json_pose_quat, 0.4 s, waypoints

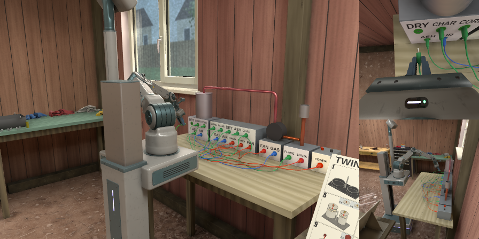R 632 398 117, 51 -6 -86, -10 -99 0, 12. Base. Camera -765 -890 522, 71 67 -19, 68 -73 -2
{"arm": {"position": [0.632, 0.398, 0.117], "rotation": [0.015, 0.962, -0.050, 0.268], "gripper": 0.012}, "base": [0.000, 0.000, 0.000]}

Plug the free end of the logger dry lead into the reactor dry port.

{"arm": {"position": [0.641, 0.397, 0.115], "rotation": [0.017, 0.962, -0.054, 0.268], "gripper": 0.008}}
